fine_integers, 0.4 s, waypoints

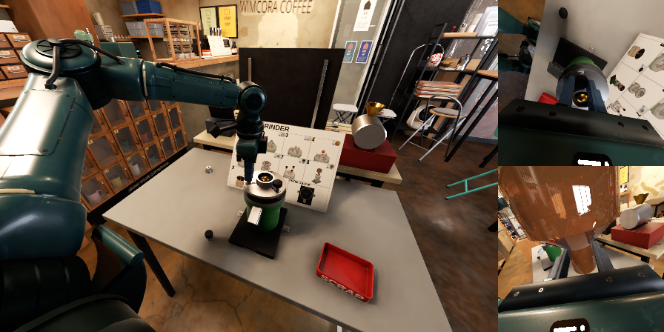R 553 -302 276, 41 91 1, 91 -41 0, 42. L 464 236 223, -1 0 -100, 94 34 -1, 23. Base. Head 29 35. Camera 107 42 530, 72 39 -57, 48 -88 0
55254,-30158,27567,-15017,-9721,-15203,4173,46420,23644,22255,-17960,-25695,48,2340,0,0,0,5008,6059

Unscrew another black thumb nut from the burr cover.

55260,-30118,27622,-15010,-9719,-15208,3182,46419,23656,22256,-17903,-25779,74,1477,-7,0,1,4993,6048
